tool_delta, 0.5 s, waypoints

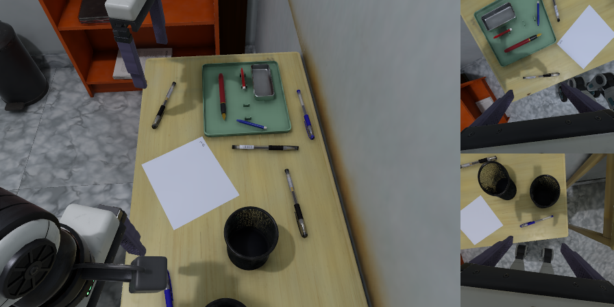R -144 449 56, 0 100 0, -20 0 -98, 128. L -167 473 535, 0 100 0, -20 0 -98, 128. Base. Camera 600, 0 85 53, 100 0 0

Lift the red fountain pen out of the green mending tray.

R499500500 L499500499500500500500 B548500487
